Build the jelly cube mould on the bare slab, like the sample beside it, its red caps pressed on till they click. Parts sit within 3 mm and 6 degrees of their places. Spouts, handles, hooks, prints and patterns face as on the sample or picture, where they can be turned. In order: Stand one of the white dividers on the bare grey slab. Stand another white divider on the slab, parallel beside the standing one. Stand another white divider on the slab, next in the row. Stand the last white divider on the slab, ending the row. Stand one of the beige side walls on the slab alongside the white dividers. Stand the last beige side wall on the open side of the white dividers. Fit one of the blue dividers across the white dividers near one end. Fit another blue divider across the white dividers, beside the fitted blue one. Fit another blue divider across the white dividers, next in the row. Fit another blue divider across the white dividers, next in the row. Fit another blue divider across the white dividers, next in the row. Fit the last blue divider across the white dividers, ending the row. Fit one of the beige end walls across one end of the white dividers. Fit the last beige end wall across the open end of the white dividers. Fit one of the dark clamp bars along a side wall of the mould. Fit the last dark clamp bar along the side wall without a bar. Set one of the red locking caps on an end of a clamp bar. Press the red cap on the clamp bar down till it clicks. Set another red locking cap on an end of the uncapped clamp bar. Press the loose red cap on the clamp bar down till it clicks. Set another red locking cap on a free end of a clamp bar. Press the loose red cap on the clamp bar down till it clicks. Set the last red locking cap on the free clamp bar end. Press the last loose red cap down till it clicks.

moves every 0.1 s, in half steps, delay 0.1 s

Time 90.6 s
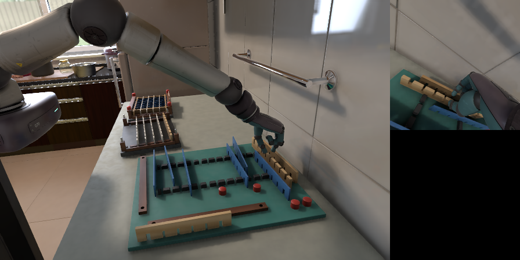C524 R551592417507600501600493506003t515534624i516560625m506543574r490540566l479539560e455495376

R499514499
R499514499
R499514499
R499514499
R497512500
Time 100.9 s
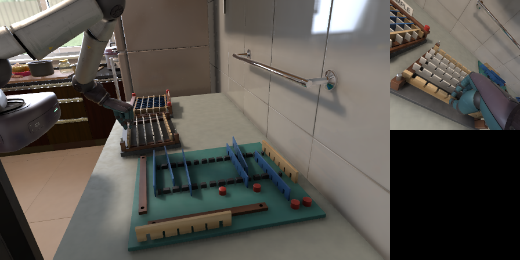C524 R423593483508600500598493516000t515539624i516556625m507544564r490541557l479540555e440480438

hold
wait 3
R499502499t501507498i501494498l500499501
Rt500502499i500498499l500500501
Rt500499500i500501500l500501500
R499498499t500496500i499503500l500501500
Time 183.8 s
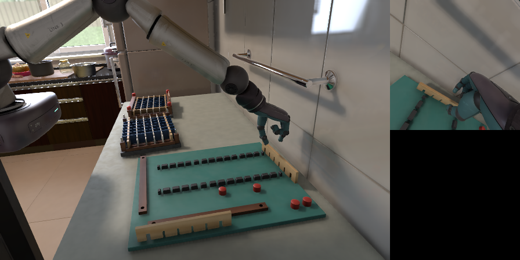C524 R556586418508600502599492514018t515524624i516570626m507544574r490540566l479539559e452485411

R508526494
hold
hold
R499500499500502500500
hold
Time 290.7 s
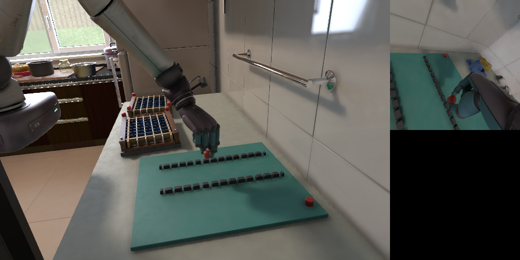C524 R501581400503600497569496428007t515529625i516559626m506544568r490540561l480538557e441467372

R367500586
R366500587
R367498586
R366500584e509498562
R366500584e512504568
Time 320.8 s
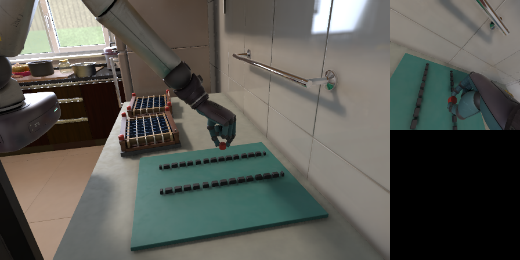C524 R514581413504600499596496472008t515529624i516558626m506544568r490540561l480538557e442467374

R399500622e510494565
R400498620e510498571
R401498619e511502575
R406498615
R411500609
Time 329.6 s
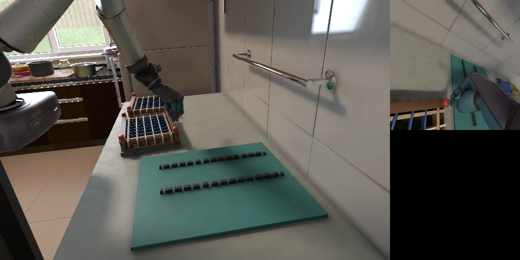C524 R476579462501600501596499472000t514539625i517551625m507544572r490541564l478539558e444466404

R499494496t502515495i502486495m500500497r500500498l501500498
R497478486t501503498i499496498m500500499
R494456475t501486500i497513501m500500503r500500502l500500502
R489432456t501475500i498525501m500500505r500500504l500499502e464446451
R485418444i498526500r500500504l500499502e451434439
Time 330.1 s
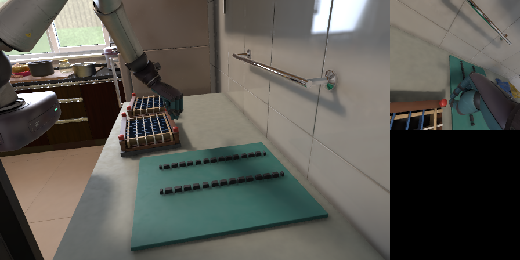C524 R476576461501600501596499472000t515535624i517555626m507544571r490540563l479539557e443464402

R485412438r500500502l500500502
R485418441r500500501
R485428449t500499500
R487438456t500501500
R491450463t500501500i500499500
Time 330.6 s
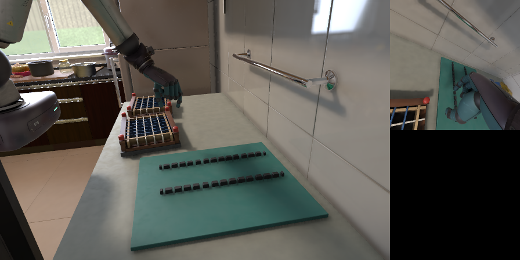C524 R473560450502600501596499472030t515516624i515577625m507544574r490540566l478539559e432451391

R491462472
R494476480
hold
hold
hold
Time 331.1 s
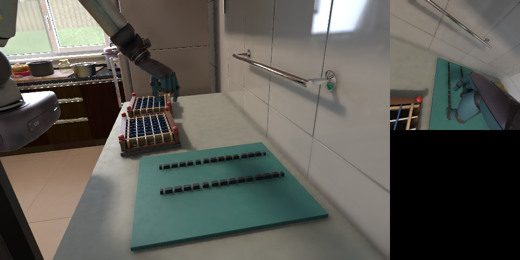C524 R472555446501600501596499472029t515517624i515577625m507544574r490540566l478539559e425445386

R499498499
hold
hold
hold
hold
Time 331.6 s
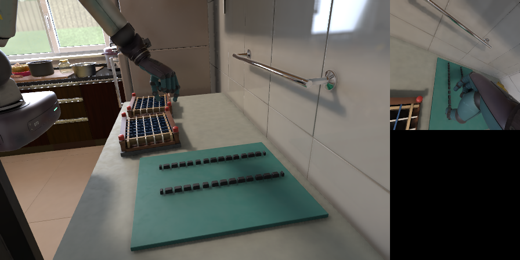C524 R472555446501600501596499472029t515517624i515577625m507544574r490540566l478539559e425445386

hold
hold
hold
hold
hold
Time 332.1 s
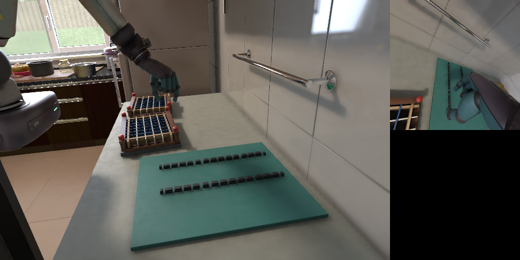C524 R472554446501600501596499472029t515517624i515577625m507544574r490540566l478539559e425445386

done
